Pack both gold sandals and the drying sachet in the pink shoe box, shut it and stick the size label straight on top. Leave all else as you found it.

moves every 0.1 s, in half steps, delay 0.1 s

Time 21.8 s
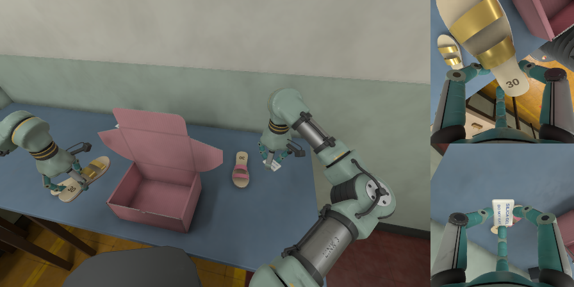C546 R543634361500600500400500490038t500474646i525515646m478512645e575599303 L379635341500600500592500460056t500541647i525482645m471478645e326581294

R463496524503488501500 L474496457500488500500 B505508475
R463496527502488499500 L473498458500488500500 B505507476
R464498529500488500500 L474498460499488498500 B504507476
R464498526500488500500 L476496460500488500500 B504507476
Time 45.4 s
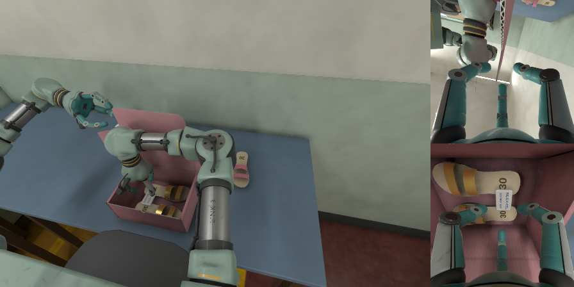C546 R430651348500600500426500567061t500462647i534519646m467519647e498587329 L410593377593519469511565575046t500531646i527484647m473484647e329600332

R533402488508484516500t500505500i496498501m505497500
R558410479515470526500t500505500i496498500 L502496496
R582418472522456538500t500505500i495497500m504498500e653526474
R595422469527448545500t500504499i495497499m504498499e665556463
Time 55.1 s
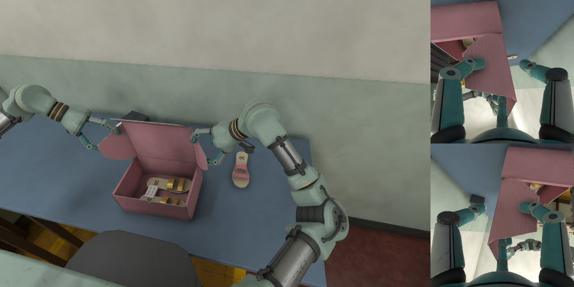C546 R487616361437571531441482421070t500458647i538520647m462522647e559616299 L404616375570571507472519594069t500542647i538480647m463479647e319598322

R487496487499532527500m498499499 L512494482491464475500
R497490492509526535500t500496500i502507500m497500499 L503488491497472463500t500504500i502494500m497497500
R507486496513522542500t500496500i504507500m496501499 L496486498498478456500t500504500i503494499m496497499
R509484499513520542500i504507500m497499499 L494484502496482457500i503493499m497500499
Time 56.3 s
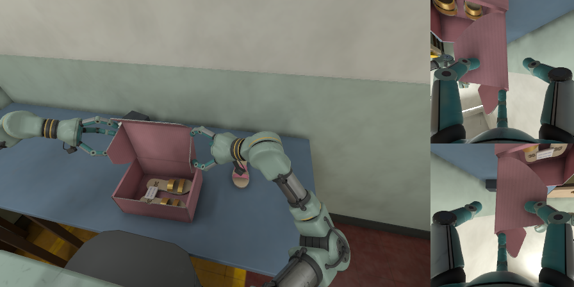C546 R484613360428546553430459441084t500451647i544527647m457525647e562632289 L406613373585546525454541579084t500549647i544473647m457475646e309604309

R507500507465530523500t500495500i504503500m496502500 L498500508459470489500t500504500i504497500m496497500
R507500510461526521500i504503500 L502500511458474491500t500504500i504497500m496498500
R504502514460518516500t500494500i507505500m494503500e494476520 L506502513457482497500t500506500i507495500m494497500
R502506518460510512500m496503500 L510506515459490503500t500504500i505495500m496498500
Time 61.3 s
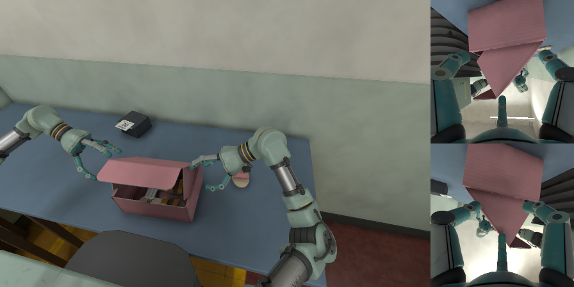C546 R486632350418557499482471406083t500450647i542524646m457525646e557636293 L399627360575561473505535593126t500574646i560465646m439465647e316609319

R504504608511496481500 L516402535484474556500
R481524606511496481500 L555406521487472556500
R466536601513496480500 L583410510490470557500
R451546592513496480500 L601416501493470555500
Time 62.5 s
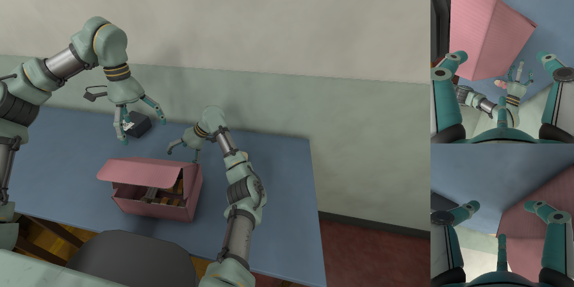C546 R457652387442581505485495401086t500448646i544525646m456525646e518627322 L440594362503599487426511566129t500572647i563464646m437464647e375561344

R462522482 L522506490
R480510484 L505502497501498502500
hold
hold
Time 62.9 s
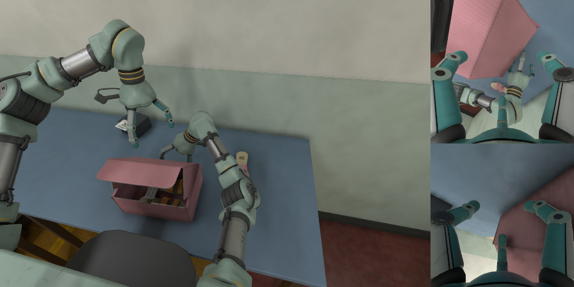C546 R451657385444583505486497401086t500448646i544525646m456525646e513630322 L444595361497599488422506562129t500572647i563464646m437464647e384558343

R502498496
hold
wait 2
L498496497
hold
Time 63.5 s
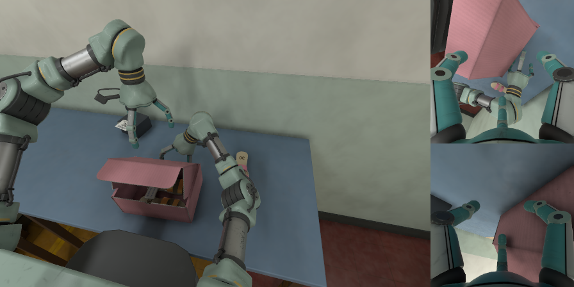C546 R451657385444583505486497401086t500448646i544525646m456525646e513631322 L444595361497599488422506563129t500572647i563464646m437464647e384558343

L498496497
hold
hold
L495526470
L492554443500502500500
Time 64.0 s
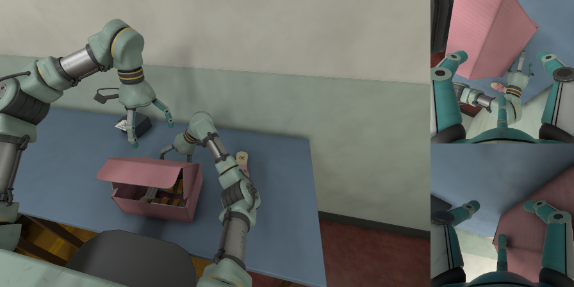C546 R451657385444583505486497401086t500448646i544525646m456525646e513631322 L444595361497599488422506563129t500572647i563464646m437464647e384558343

L487582422
L488586424
L492578443
L497564466
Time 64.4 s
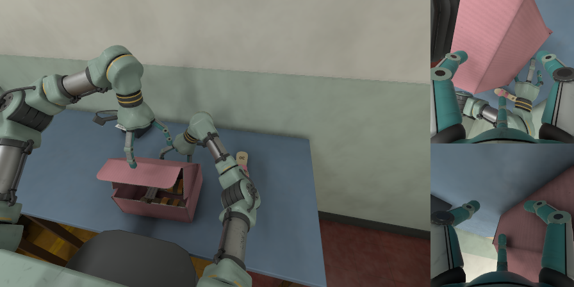C546 R451657385444583505486497401086t500448646i544525646m456525646e513631322 L442607350497599489423505563129t500572647i563464646m437464647e378569348

L499550484
L500542493500500500500
L499536496503500498500
L501534497i498501501
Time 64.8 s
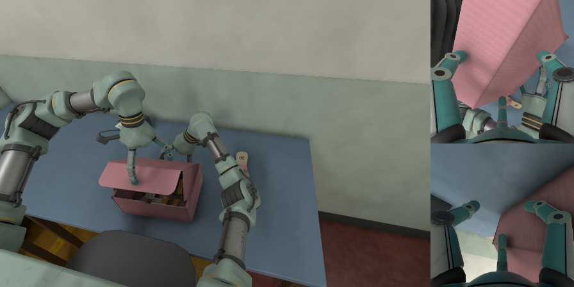C546 R451657385444583505486497401086t500448646i544525646m456525646e513631322 L442618346497599488423506563129t500572647i564463646m437464647e376578350

L501530497506500498500
L500528500509500499500i496502501
L501526502513500498500i495503501
L502524506518500498500i494503502
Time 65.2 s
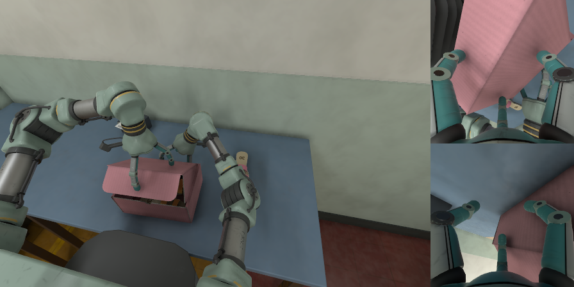C546 R451657385444583505486497401086t500448646i544525646m456525646e513631322 L442624346498600491423505564131t500572647i566462646m437464647e375583351

L503524508518500498500e498524504
L501524509515500497500i493504502e499520503
L502524511512500497500i492505502e499522503
L503524512511500498500i491505502
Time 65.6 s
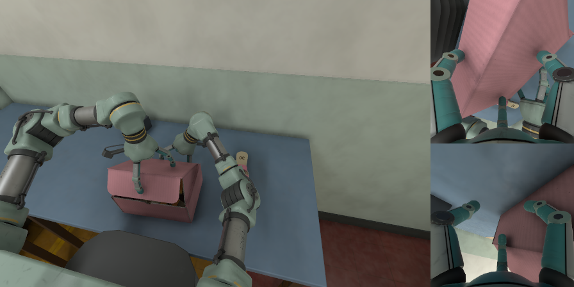C546 R451657385444583505486497401086t500448646i544525646m456525646e513631322 L442628348500600500423500564131t500572647i566462646m437464647e374586351

L503526512511500498500i490506503
Ri500501500 L502526511512500500500
L502526503519500497500i490505503
L500526493526500495500i490505502
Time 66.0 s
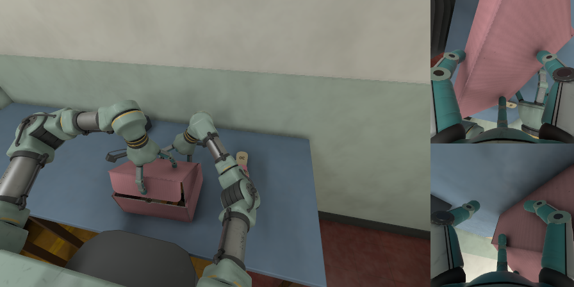C546 R451657385444583505486497401086t500448646i544525646m456525646e513631322 L442633350501600506423497564130t500572647i565463646m437464647e374589352

Ri500502500 L500524486527500494500i490505502
L497520481524500496500i490505502
L497516481515500497500
L497512481
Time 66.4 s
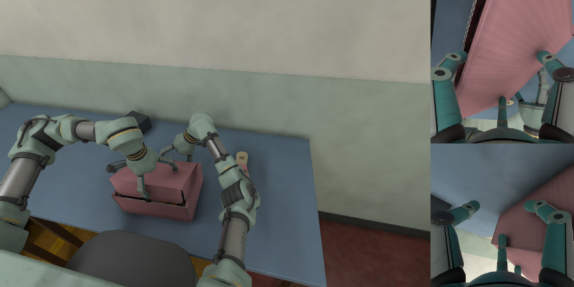C546 R451657385444583505486497401086t500448646i544525646m456525646e513631322 L442637349503598520423490563128t500572647i562465646m437464647e373591352

L498508482491500501500m501500500
Ri501501500 L499508484479500504500t500499500i494502502
L497510485468500506500t500497500m503498500
Ri501501501 L497512488466500506500i495502501
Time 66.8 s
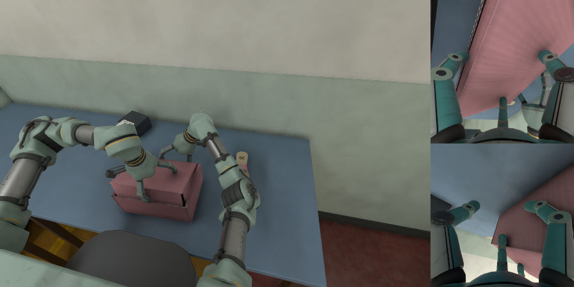C546 R451657385444583505486497401087t500448646i544526646m456525646e513631322 L442639346503598518423491563129t500575646i560465647m435466646e373592352

L498512489470500505500t500496500i497501500m505498500
L498514489476500504500i500501500m506498501
L499518491485500503500t500497501i501500500
L500520493489500502500i504498499m505500501
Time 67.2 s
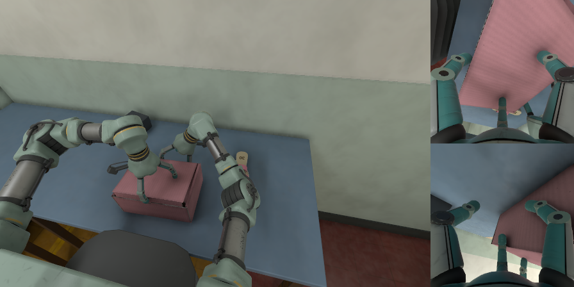C546 R451657385444583505486497401088t500448646i545527647m456525646e513631322 L441642344500600501423500564124t500572646i556467648m436463646e373596352

Ri499500499 L499516496i505497499
L499512496
Ri499499499 L499508496i503499499m503502501
hold
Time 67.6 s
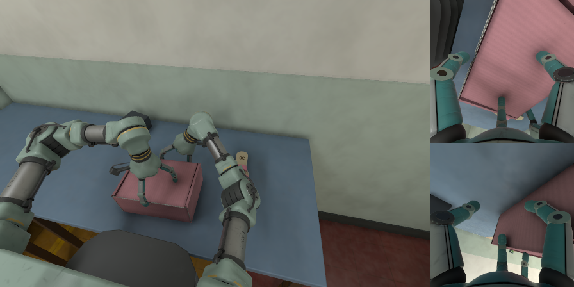C546 R451657385444583505486497401087t500448646i544526647m456525646e513631322 L441644344500600497423501564127t500572647i561464647m439462646e373598352

hold
R509486511 L498482497
R523472523i501501500 L496462501498500501500t500494500i496502500m506505501
R547458524 L482452519503502498500t500488500i490506500m511508500
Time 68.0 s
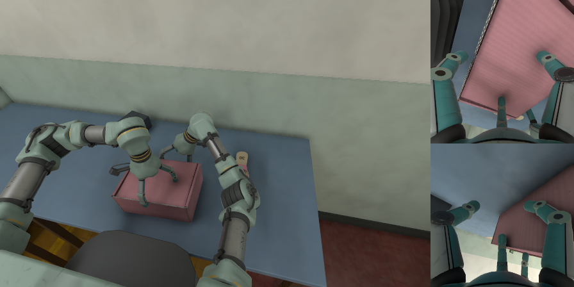C546 R451656385444583505486497401086t500448646i544525646m456525646e513630322 L441644344499600497423501564126t500571647i562464647m439463646e373598352

R571452511 L465460537509504496500i490506500
R594452491 L449476553513506494500t500493500i490506500m509506500
R609452476 L444486561516506495500t500496500i490506500m510506500
R616454469 L442490564517506493500t500496500i489506500m510506500
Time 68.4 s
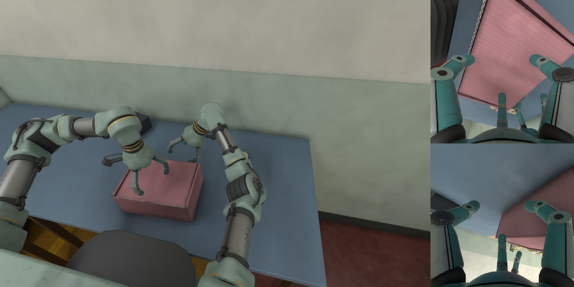C546 R462649388444583505486497401087t500448646i545526646m456525646e519624323 L436637350502600502425500566102t500560647i552470647m450471647e367592351

R618454465 L441492567517506493500t500494500i489506500m510506500
R616456465 L440492568517506493500t500492500i489506500m510506500
R616456465 L440492568517506493500t500491500i490506500m510506500
R616456465 L440492568519508492500t500492500i490506500m510506500
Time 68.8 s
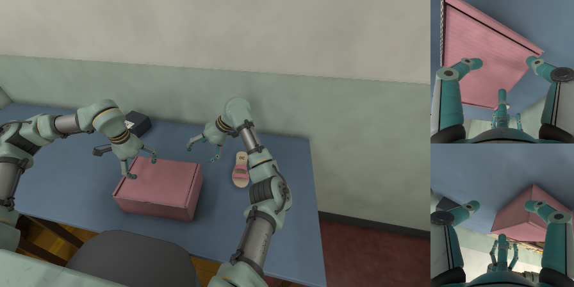C546 R483641383444583506485497401087t500448646i545526646m456525646e535620317 L425636362506599511427497568079t500553647i539477647m461478647e354592346

R617456466 L440492566519508492500t500489500i490506500m511506500
R614456466 L440494566517506493500t500488500i491505500m505503500
R611458468 L440494566517506493500t500488500i495502500m505503500
R590466472 L440496568517506493500t500488500i497502500
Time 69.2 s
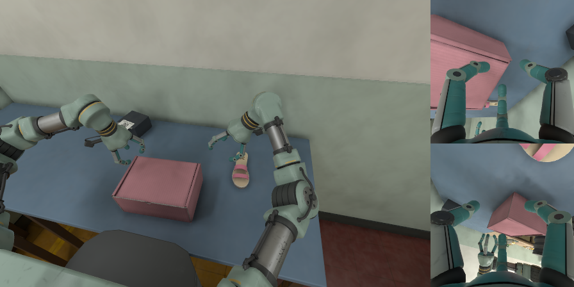C546 R504634377444583506485497401087t500448646i545526646m456525646e547614310 L415635375511597522430492571053t500540647i528484647m473484647e343593341

R563474480 L440500568519506492500t500488497i485509494m517510494
R533486488 L440506566520506494500t500497500i499501500m501501500
L440510566520506494500t500499500
L442516564518506495500
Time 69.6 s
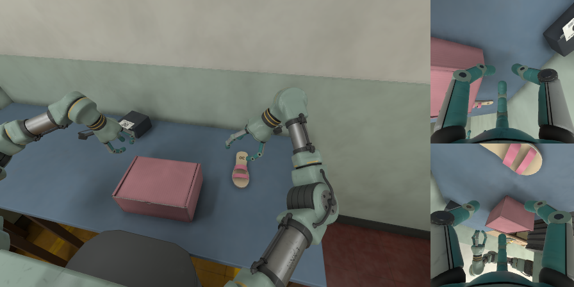C546 R517629373444582506486497401087t500448646i545526646m456525646e554610306 L404636388517593531432488573029t500527645i518490644m483490644e334596336

L442520564518506495500
L442522564518506495500
L442522564520506494500
L442524564520506494500
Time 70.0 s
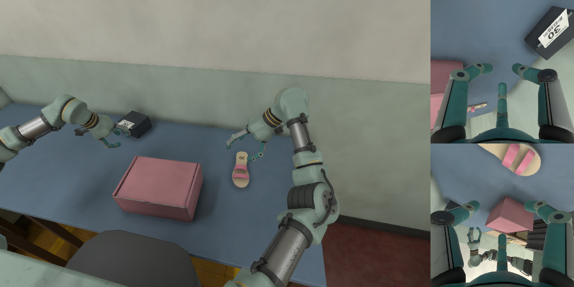C546 R517629373444583505486497401087t500448646i545526646m456525646e554610306 L394639401521589541435482574040t500528646i524486647m476486647e329601332

L444524563520506494500
R501496497 L441524563519506497500
L442522564519504497500
L444524563518504495500
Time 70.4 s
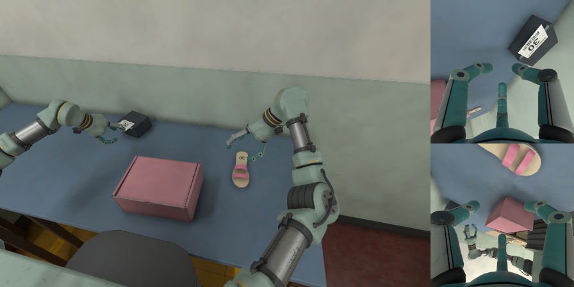C546 R517629373444583505486497401087t500448646i545526646m456525646e554610306 L383644413526583550437475574040t500528646i524486647m476486647e325606329

L444524563520504494500
L444524563520506494500
L446524564519506497500
L463528560515504497500
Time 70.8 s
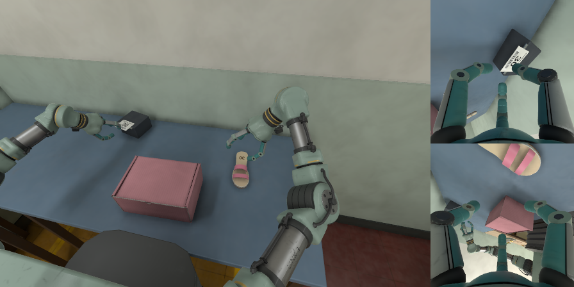C546 R517629373444583505486497401087t500448646i545526646m456525646e554609306 L373649425530576558439469573040t500528646i524486647m476486647e325611327

L485532553511502498500
L498522533
L504508514
hold
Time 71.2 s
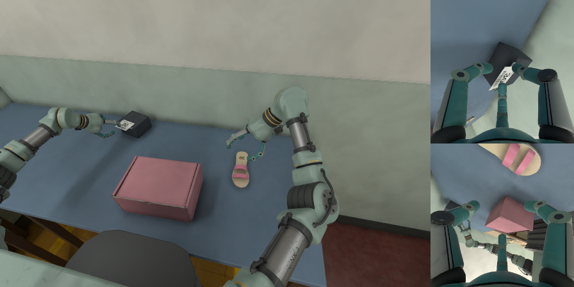C546 R517629373444583505486497401087t500448646i545526646m456525646e554609306 L369654435533571562440465572040t500528646i524486647m476486647e329615331

L502496496
hold
hold
hold
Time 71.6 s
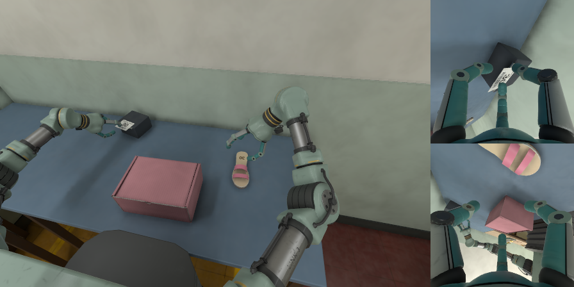C546 R517629373444583505486497401087t500448646i545526646m456525646e554609306 L369654436532571562440465571040t500528646i524486647m476486647e329615331

L502496499
L503494498
L503494498
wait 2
L504498502t500495500i496502500m504502500
L508498509
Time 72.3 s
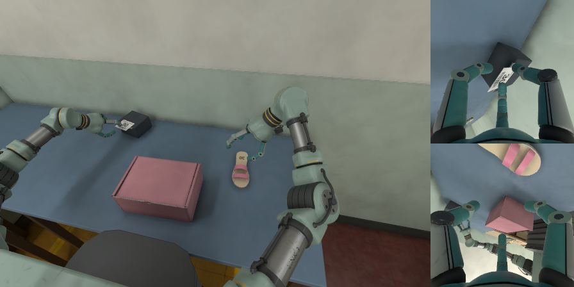C546 R517629373444583505486497401087t500448646i545526646m456525646e554609306 L369654436532571562440465571040t500528646i524486647m476486647e330615331

L512500518t500499500i499500500m501500500
L515500526t500495498i492505497m508505497
L515500523t500499500i499501500m501500500
L511500517t500494498i493504497m508504497
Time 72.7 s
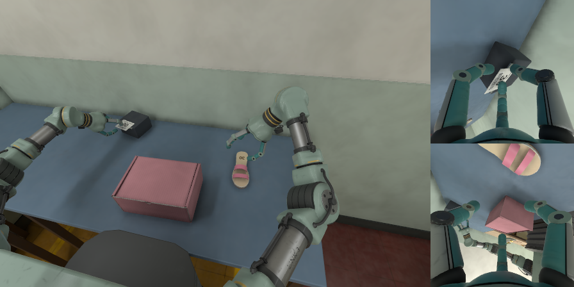C546 R517629373444583505486497401087t500448646i545526646m456525646e554609306 L370655439532571562440465572032t500524646i521488646m479488646e333615334

Lt500500501i500500501m500500501
Lt500498500i497502499m503502499
L498496494t500493498i490506496m510506496
L499496491t500497501i498501501m502501501
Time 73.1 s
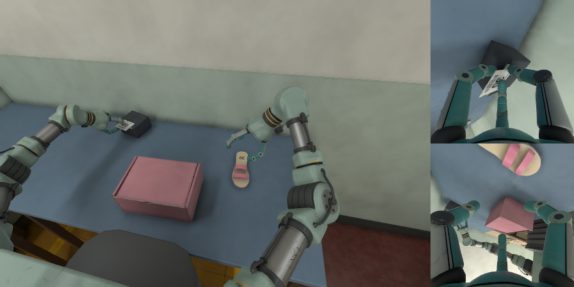C546 R517629373444583505486497401087t500448646i545526646m456525646e554609306 L372655442532571562440465572024t500521646i517490645m483490645e336615336

Lt500498501i500500502m500500502
L499496491t500499502i501499503m499499503
L497494492t500496500i498501501m502501501
L497494492t500496500i497502500m503502500
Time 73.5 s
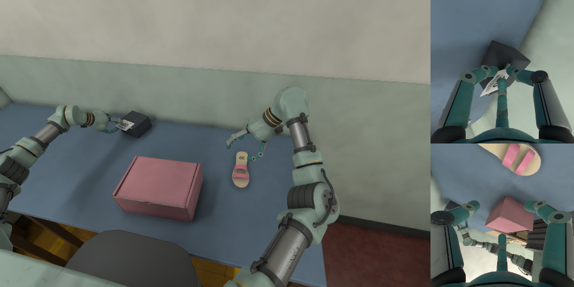C546 R517629373444583505486497401087t500448646i545526646m456525646e554609306 L371655441532571562440465571016t500517646i514492646m486492646e335615335

L497492492t500495500i496502500m504502500
Lt500496500i496502500m504502500
Lt500496498i495503497m505503497
L502494496t500490495i487508492m514508492
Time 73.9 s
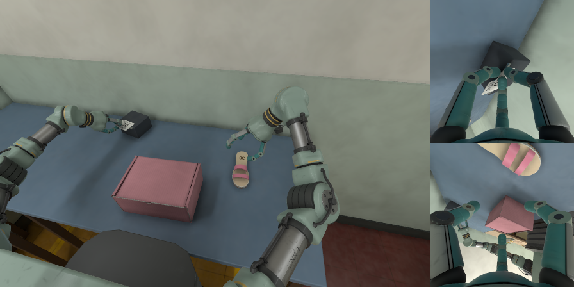C546 R517629373444583505486497401087t500448646i545526646m456525646e554609306 L371654440532571562440465571006t500511646i509494646m490495647e334615334

Lt500497499i496503498m505502498
Lt500491496i488507493m511505494
Lt500485491i480511486m518509487
Lt500487493i483510488m515508489
